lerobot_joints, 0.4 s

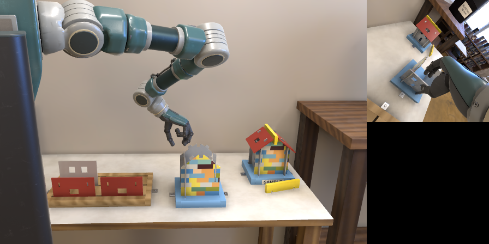R joints 29 83 -67 107 41 -86 137, 326 -511 213, -5 -5 -100, -16 -99 6, 27, tips 15 26 124, 23 68 126, 6 68 125, -9 40 66, -21 40 59. Torso joints 892. Base. Camera -722 -89 673, 87 -37 -32, -38 -92 1
{"j1.pos": 29.1, "j2.pos": 83.2, "j3.pos": -66.8, "j4.pos": 107.4, "j5.pos": 40.8, "j6.pos": -86.4, "j7.pos": 137.0, "grip.pos": 29, "thumb_x.pos": 15.1, "thumb_y.pos": 25.8, "thumb_z.pos": 124.1, "index_x.pos": 23.3, "index_y.pos": 68.3, "index_z.pos": 125.8, "middle_x.pos": 6.1, "middle_y.pos": 68.1, "middle_z.pos": 125.5, "ring_x.pos": -9.5, "ring_y.pos": 40.2, "ring_z.pos": 65.6, "little_x.pos": -21.3, "little_y.pos": 40.0, "little_z.pos": 58.7, "t1.pos": 891.9, "forward.pos": 0.0, "left.pos": 0.0, "turn_left.pos": 0.0}

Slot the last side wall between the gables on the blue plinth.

{"j1.pos": 29.6, "j2.pos": 76.5, "j3.pos": -67.3, "j4.pos": 115.7, "j5.pos": 29.3, "j6.pos": -89.3, "j7.pos": 129.8, "grip.pos": 29, "thumb_x.pos": 14.9, "thumb_y.pos": 25.7, "thumb_z.pos": 124.0, "index_x.pos": 23.1, "index_y.pos": 68.2, "index_z.pos": 125.8, "middle_x.pos": 6.1, "middle_y.pos": 68.0, "middle_z.pos": 125.5, "ring_x.pos": -9.5, "ring_y.pos": 40.3, "ring_z.pos": 65.8, "little_x.pos": -21.3, "little_y.pos": 39.0, "little_z.pos": 59.2, "t1.pos": 891.9, "forward.pos": 0.0, "left.pos": -0.1, "turn_left.pos": 0.0}
